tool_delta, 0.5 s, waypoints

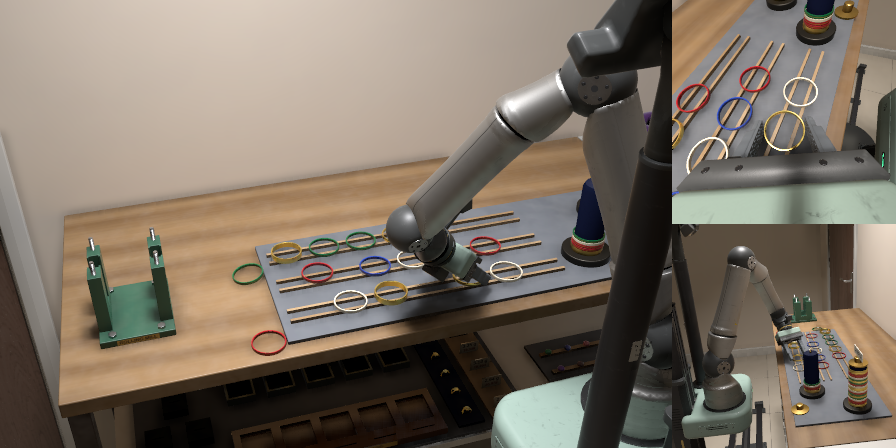R 224 818 1131, 54 71 46, 65 0 -76, 59. Camera 856, -1 53 85, 100 2 0

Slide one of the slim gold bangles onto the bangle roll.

R692549493482500517494
